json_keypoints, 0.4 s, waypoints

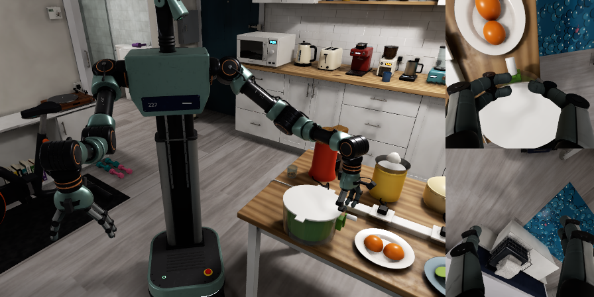R 657 -236 291, 0 0 -100, 0 100 0, 126, tips 0 -75 146, 12 74 147, -12 74 147. L 515 602 168, 10 3 -99, 56 -83 3, 24, tips 0 21 129, 12 -20 131, -12 -20 131. Camera 1324 54 858, -88 11 -46, 13 99 -1
{"right": {"points": [657.2, -236.2, 411.0, 656.9, -309.5, 291.1, 656.9, -163.4, 290.9], "thumb": [0.0, -74.9, 145.6], "index": [11.5, 73.6, 146.7], "middle": [-11.5, 73.6, 146.7]}, "left": {"points": [502.3, 598.6, 287.3, 526.8, 584.3, 168.7, 502.6, 620.5, 167.3], "thumb": [0.0, 21.0, 129.3], "index": [11.5, -19.8, 130.8], "middle": [-11.5, -19.5, 130.6]}}

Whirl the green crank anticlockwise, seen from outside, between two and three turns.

{"right": {"points": [656.6, -236.5, 308.0, 656.5, -309.7, 188.1, 656.5, -163.6, 187.9]}, "left": {"points": [502.5, 599.1, 288.0, 527.0, 584.7, 169.4, 502.8, 620.9, 168.0], "thumb": [0.0, 20.9, 129.1], "index": [11.5, -20.0, 130.3], "middle": [-11.5, -20.0, 130.3]}}
